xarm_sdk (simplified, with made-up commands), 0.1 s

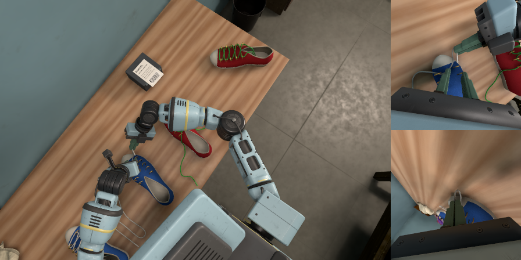R 637 -142 53, 4 70 -71, -66 -52 -54, 1. L 588 -91 105, 17 -34 -93, -63 -76 16, 26. Base. Camera 350 -181 1175, 10 -16 -98, -80 -60 1
right.set_servo_cartesian([637.0, -142.5, 52.9, -142.8, 26.2, -33.5])
right.set_gripper_position(6)
left.set_servo_cartesian([588.0, -91.4, 105.1, 170.1, -20.0, -36.5])
left.set_gripper_position(204)
base.move(0.0, 0.0, 0.0)

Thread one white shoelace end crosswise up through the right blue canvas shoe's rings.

right.set_servo_cartesian([635.2, -141.9, 51.3, -142.6, 26.9, -34.9])
right.set_gripper_position(0)
left.set_servo_cartesian([588.1, -91.3, 105.2, 170.1, -20.0, -36.0])
left.set_gripper_position(158)
base.move(0.0, 0.1, 0.0)
